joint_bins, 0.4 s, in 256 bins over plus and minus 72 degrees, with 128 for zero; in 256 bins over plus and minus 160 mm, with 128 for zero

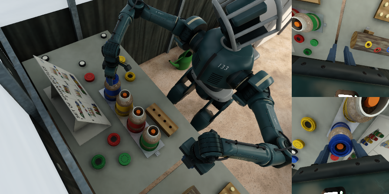R joints 111 49 -111 92 103 -85 85, 498 -277 166, 0 -1 -100, 71 70 -1, 66. L joints 108 45 -88 81 100 -107 38, 508 277 282, 0 0 -100, 0 100 0, 23. Torso joints 352. Base. Camera 798 262 996, -39 -36 -85, -80 59 12

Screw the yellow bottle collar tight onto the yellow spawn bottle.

128 128 128 128 128 129 156 117 128 128 128 128 128 128 128 53 128 128 128 128
